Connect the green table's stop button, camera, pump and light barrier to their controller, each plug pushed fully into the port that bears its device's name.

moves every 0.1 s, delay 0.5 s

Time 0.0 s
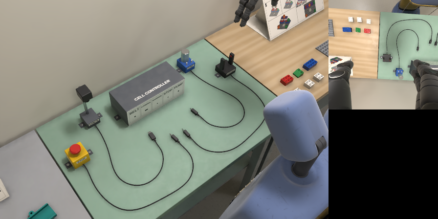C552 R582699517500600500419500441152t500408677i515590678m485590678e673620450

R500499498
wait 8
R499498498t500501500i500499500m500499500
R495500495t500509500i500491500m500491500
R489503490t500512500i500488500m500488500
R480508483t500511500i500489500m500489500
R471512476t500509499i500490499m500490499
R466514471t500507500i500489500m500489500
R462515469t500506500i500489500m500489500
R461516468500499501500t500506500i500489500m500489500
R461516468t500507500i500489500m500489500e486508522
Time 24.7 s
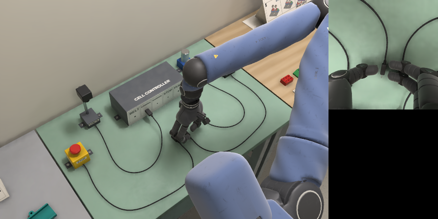C552 R518784439501600500427501432023t500477659i515522660m485522660e616658457

Re505493495
R499498499e499491496
Re499495498
hold
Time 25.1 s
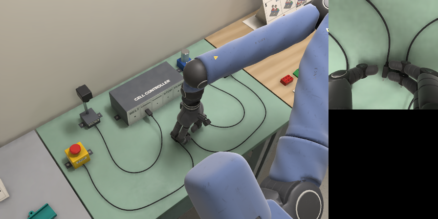C552 R519786440501600500427500432023t500477659i515522660m485522660e617660458

hold
hold
hold
R498501496500504500500
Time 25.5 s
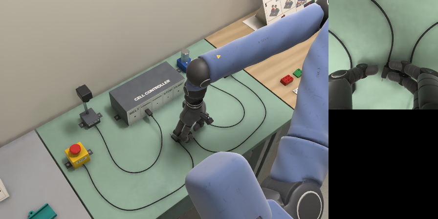C552 R521787441500600500427500432023t500477659i515522660m485522660e618657456

R496503495500507501500
R497503497500506501500
R499503499
R500502499
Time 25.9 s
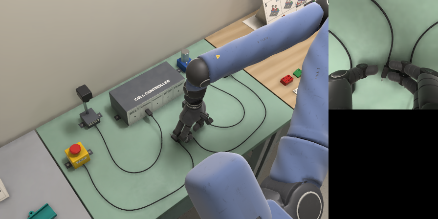C552 R521787441500600500427500432023t500477659i515522660m485522660e618657456

hold
Rt500504500i500496500m500496500
Rt500505500i500495500m500495500
hold
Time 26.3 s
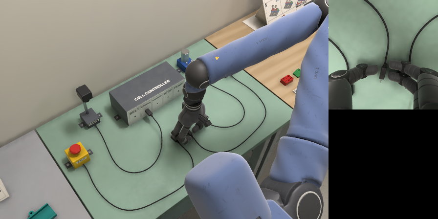C552 R520788440500600500422500438023t500477659i515522660m485522660e617657456

Rt500503500i500495500m500495500
Rt500502500i500495500m500496500
Rt500502500m500496500
Rt500503501i500496501m500496501
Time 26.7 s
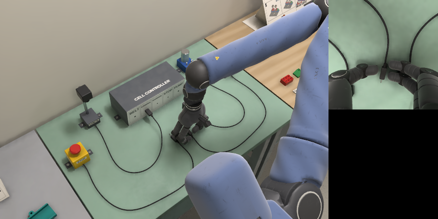C552 R520788441500600500421500438020t500479658i515520660m485520660e617658456

Rt500499500i500500501m500501500
Rt500502499i500498499m500498499
Rt500506496i500495497m500495497
R500500498t500509495i500492496m500492496
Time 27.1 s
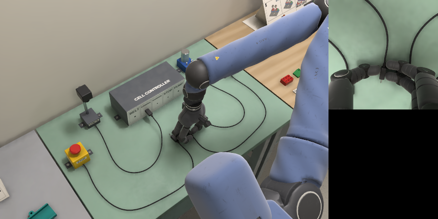C552 R520788441499600500422499438010t500482658i515515660m485515659e617658456

R500496498
R499490499t500509496i500492497m500492497
R493484505
R485481512500499501500
R476484519499498501500t500510495i500492496m500491496e491497502
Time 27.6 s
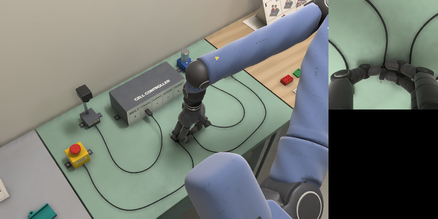C552 R520788440499600500421499438007t500484657i515513659m485514659e617658456

R469488525498498502500e487501506
R467493527497499503500
R467495527498499504500
R470498524498498504500
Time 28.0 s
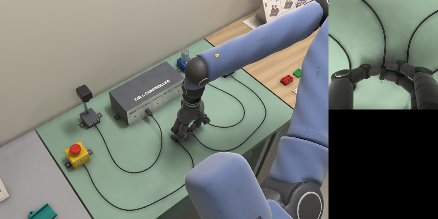C552 R518784442499600500422499438006t500484658i515512659m485513659e617656455

R475499520498498504500
R483500514e495509506
R490499508500499502500
R495499503
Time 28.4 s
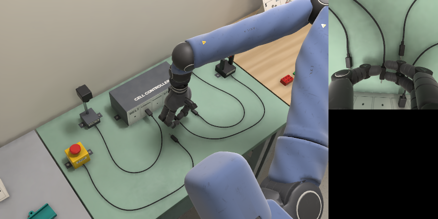C552 R505780454496600496423494436006t500484658i515512659m485513660e611654457

R498498499501500501500
hold
hold
R500499499
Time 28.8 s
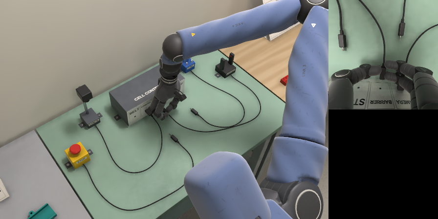C552 R495780462492599493425490434006t500484658i515512659m485513660e604655459

R499500501500502500500
R498500503500504500500
R497499504
R497499504
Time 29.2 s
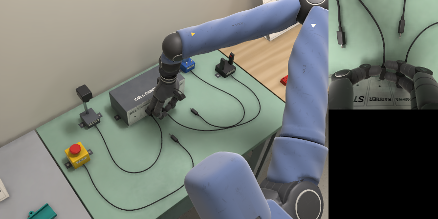C552 R494780462491599494426489434006t500484658i515512659m485513660e604656459

R496499503
R496499502
R496499503
R496499504
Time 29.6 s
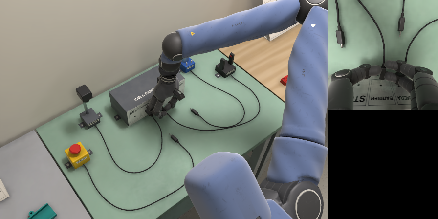C552 R494780464491599494423489437006t500484658i515512659m485513660e604656460

R496499504
R496499504
R496499504
R495499505
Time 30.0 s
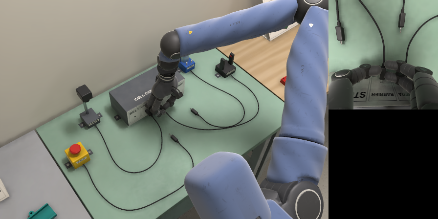C552 R493780465491599494423489437006t500484658i515512659m485513660e603656460

R495499506
R495500505
R495499505
R500499499
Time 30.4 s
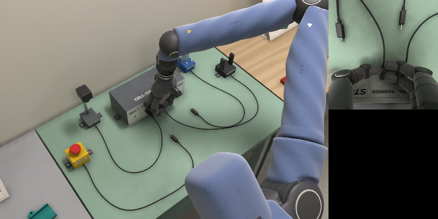C552 R492780467491599494424489437006t500484658i515512659m485513660e601656460

hold
hold
hold
hold
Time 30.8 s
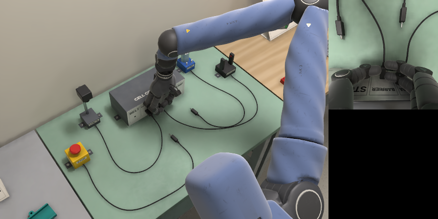C552 R491780468491599494424489437006t500484658i515512659m485513660e600656460

hold
hold
R500499499
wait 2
Rt500509495i500493497m500492496
Rt500504498i500499499m500497498
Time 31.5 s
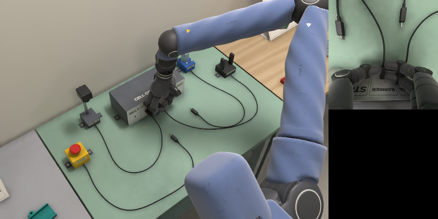C552 R491780468491599494423489437006t500484658i515512659m485513660e601655460

Rt500498500i500505500m500503500
Rt500496501i500507501m500505500
Rt500495501i500507501m500505500
Ri500504501
Rt500499500m500504501
hold
R500496498m500504502
R500490497
R503484489m500501501
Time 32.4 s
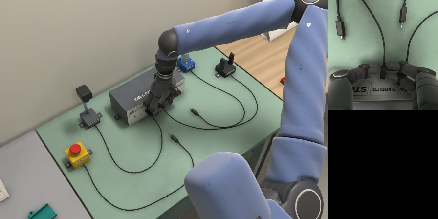C552 R491780468491599494423489437013t500481658i515517660m485516659e601655460

R509481476m500498499
R515484463501498498500t500497500i500503500m500501499
R518493454502495497500e507493494
R517501452503494496500e500494497
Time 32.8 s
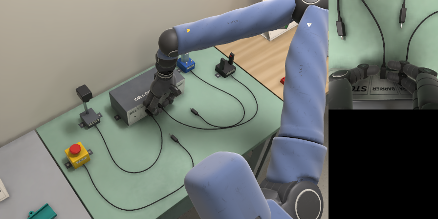C552 R491779468491599494423489437017t500480658i515519660m485520660e601655460

R517505455503493495500i500501500e492493497
R513506463503493495500e489492498
R509505474502495496500e490495499
R505502485501497497500e493498500
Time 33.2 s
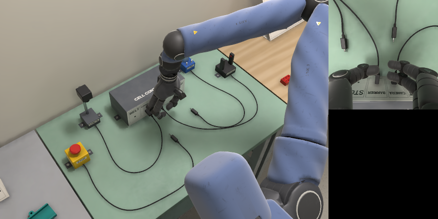C552 R496773456492600495425491435019t500479658i515520660m485520660e605651456

Re498501501
hold
hold
hold
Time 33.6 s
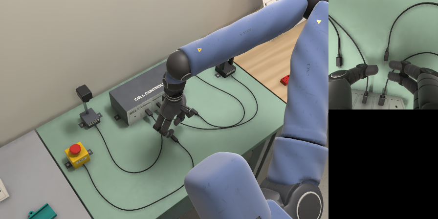C552 R502775439498600500431499428022t500477658i515522660m485522660e603647455

R501503496500499500500
R502509494
R503518491500499500500
R504523490
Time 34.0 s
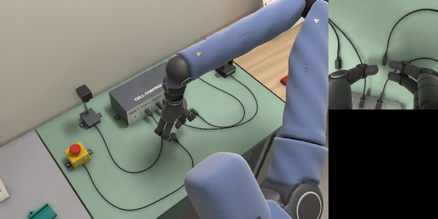C552 R503776437500600500432500427022t500477658i515522660m485522660e601646454

R503520493499499500500
R501514497
R500508498500500501500
R500505498
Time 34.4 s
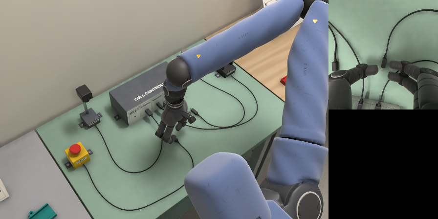C552 R504779435500600500433500426022t500477658i515522660m485522660e600646455

hold
hold
Rt500504500i500496500m500496500
Rt500505500i500495500
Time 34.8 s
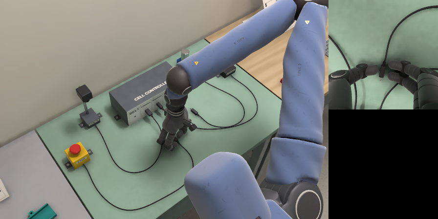C552 R505788433500600499434500425022t500477658i515522660m485522660e597650458

Rm500496500
Rt500503501i500495501m500496501
Rt500503501i500496501m500496501
Ri500495501m500496501
R500501499t500503500i500495500m500495500
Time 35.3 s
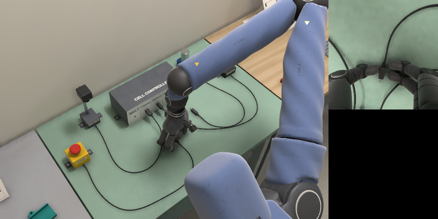C552 R505788433500600499434499425021t500477658i515521660m485521660e597651458

Rt500500499i500499499m500499499
Rt500504497i500496498m500496498
Rt500508495i500494496m500494496
R500500499t500510495i500493496m500492496
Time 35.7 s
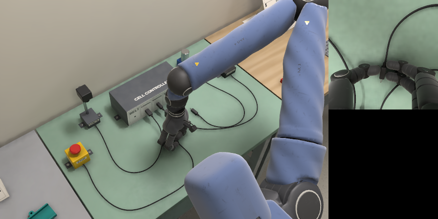C552 R505788433500600499434499425011t500482658i515515660m485516660e597651458

R500495499i500492496e503503501
R500489500m500492497e506500499
R500480505e512495495
R500473512t500509495m500491496e517493492
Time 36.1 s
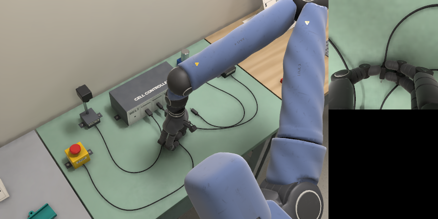C552 R505788433500600499434499425008t500483658i515513660m485515660e597651458

R500471523499502501500i500492496m500491496e523496492
R500474532499503502500e525500494
R501483539498503502500e523507498
R502493542498504502500e519513502
